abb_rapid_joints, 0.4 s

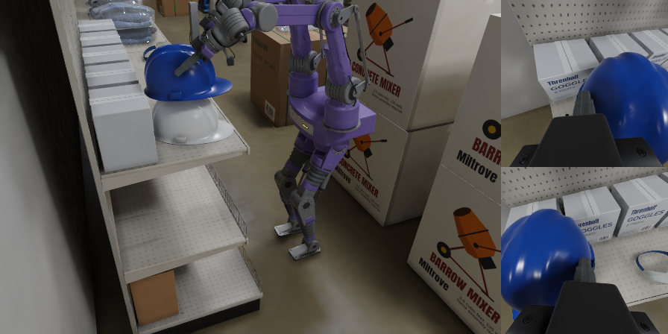R joints -33 15 79 -38 53 67, 589 74 1104, 70 -9 -70, -28 -95 -16, 0. L joints 17 20 78 43 53 -47, 670 252 1103, 68 -34 -65, -30 -94 17, 0. Torso joints 318. Camera 920 1479 1559, -32 -77 -56, -93 37 2
T_ROB_R: MoveAbsJ [-33.1,14.6,78.7,-38.0,53.5,66.5], vmax, fine, tool0;
T_ROB_R: g_MoveTo 0.0;
T_ROB_L: MoveAbsJ [17.3,20.2,78.0,43.1,52.7,-46.9], vmax, fine, tool0;
T_ROB_L: g_MoveTo 0.0;
Set_torso [317.9];

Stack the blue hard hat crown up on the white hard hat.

T_ROB_R: MoveAbsJ [-33.2,14.4,80.3,-37.5,51.8,66.5], vmax, fine, tool0;
T_ROB_L: MoveAbsJ [16.9,19.3,79.9,44.6,53.6,-47.2], vmax, fine, tool0;
T_ROB_L: g_MoveTo 0.4;
